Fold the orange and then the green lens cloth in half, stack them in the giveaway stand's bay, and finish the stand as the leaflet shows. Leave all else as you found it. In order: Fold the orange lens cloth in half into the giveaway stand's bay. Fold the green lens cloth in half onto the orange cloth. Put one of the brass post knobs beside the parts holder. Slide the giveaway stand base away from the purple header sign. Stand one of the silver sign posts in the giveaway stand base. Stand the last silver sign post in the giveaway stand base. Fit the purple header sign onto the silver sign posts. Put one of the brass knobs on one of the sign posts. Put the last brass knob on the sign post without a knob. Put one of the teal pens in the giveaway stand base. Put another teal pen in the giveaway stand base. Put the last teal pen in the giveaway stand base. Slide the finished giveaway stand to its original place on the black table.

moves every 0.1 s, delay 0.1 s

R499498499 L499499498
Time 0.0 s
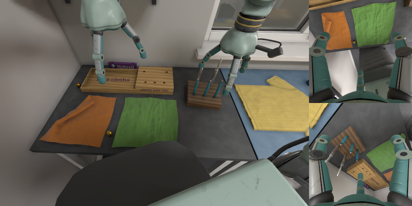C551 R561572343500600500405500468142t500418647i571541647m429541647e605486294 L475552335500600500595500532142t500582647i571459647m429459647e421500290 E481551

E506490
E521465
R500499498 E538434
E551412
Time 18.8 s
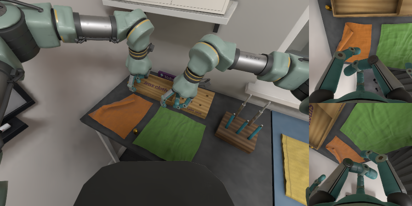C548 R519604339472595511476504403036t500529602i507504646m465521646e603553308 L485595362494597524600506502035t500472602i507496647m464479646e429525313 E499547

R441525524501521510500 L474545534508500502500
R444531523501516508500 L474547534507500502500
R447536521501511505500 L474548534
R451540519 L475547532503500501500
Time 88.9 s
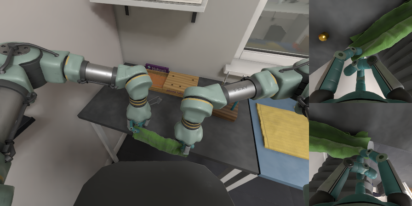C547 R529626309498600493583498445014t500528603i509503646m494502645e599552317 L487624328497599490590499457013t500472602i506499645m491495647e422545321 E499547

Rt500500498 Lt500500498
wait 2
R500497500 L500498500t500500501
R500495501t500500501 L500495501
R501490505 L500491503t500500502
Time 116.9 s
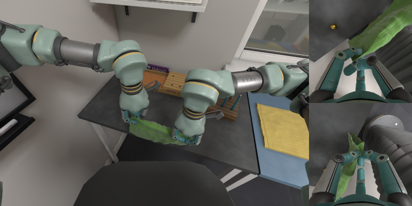C547 R529611310500600500467500405000t500490647i506505644m495504644e598553317 L486602324500600500592500462014t500471603i506499645m491495647e417531317 E499547

Lt500501498
hold
L501499499
hold
Lt500500501
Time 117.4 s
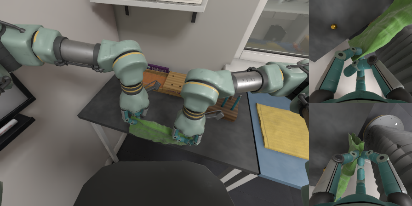C547 R529611310500600500467500405000t500490647i506505644m495504644e598553317 L486602324500600500592500461013t500472601i506499645m491495647e418531317 E499547

Lt500499502
hold
hold
R501498504 L501499503
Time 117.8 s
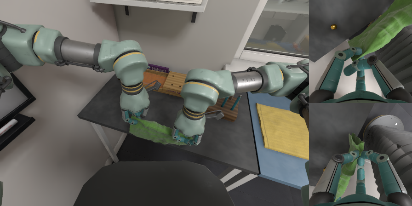C547 R529611310500600500468500405000t500490647i506505644m495504644e598553317 L487602324500600500592500461014t500471603i506499645m491495647e418531317 E499547

R503497510 L502500510t500501499
R507496520 L505503520t500501498
R510496528 L508505529
R512498534 L511508535
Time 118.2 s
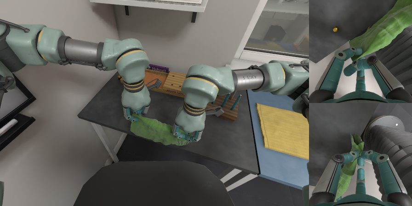C547 R530610314500600500468500405000t500490647i506505644m495504644e599552317 L487603329500600500592500462013t500472601i506499645m491495647e419531317 E499547

R513501536 L513511537
R514505536 L513514538t500500501
R514508535 L513517536t500499502
R513511532 L512520534
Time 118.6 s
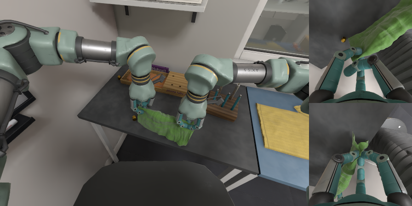C547 R534611326500600499467499405000t500490647i506505644m495504644e602551315 L491607341500600499592500462013t500472601i506499645m491495647e425534320 E499547

R512514530 L512522531
R511517527501500500500 L511524528
R511520524 L511524526t500501499
R510521521 L510525522t500501498
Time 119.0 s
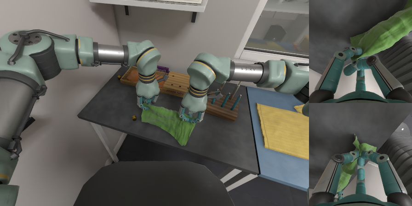C547 R538616336500600499468499405000t500490647i506505644m495504644e604553314 L495615352500600499592500462014t500471603i506499645m491495647e432539322 E499547

R508522517 L509525518
R507523513 L507525514
R506523510 L506525511
R505522509 L505524509t500500501
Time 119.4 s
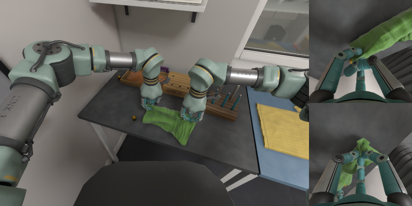C547 R541624342500600500468500405000t500490647i506505644m495504644e604557313 L498624358500600499592500462013t500472601i506499645m491495647e438546324 E499547

R504520508 L505522507t500499502
R503516506 L503518505
R502512504 L502513504
R501506502 L501507502
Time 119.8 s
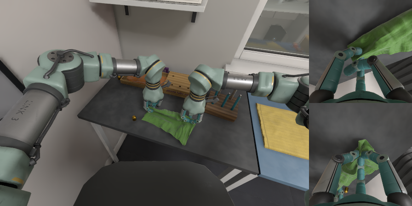C547 R542631345500600500468500405000t500490647i506505644m495504644e604561313 L500631361500600499592500462014t500471603i506499645m491495647e442551324 E499547

Lt500500498
Lt500501498
R500499499
hold
hold
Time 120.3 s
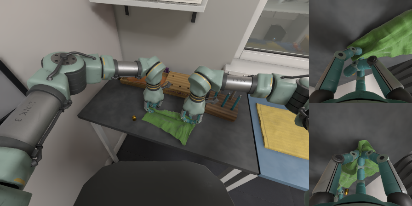C547 R543632346500600500468500405000t500491647i506505644m495505644e604562313 L500632361500600500592500461013t500472601i506499645m491495647e443553324 E499547

Rt500487498i511505500m489505501 Lt500500501
Lt500499502
Rt500485500i512505501m488506501
Rt500485502i514507503m487507502
Ri513507502m487507502
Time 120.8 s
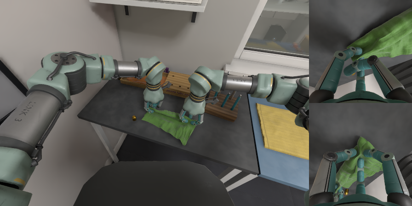C547 R543633346500600500468500405021t500479645i515509644m485509645e604562313 L500632361500600500592500461014t500471603i506499645m491495647e443553324 E499547

Lt500501498
hold
hold
hold
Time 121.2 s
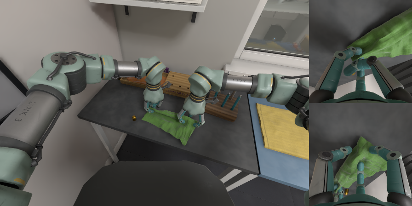C547 R543632346500600500468500405047t500468647i528516646m473516647e604562313 L500632361500600500592500461013t500472601i506499645m491495647e443553324 E499547

hold
R499494499 Lt500500501
R499489498
R498482495 Lt500499501
R496477490
R492477479
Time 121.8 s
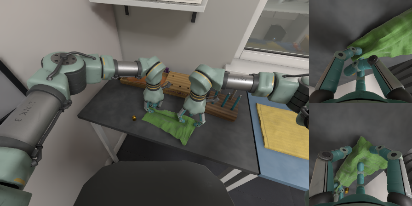C547 R543630345500600500468500405048t500468647i528516646m473516647e604560313 L500632361500600500592500462014t500472602i506499645m491495647e443553324 E499547

R489481467 Lt500500499
R486488456
R485493451
R487497456
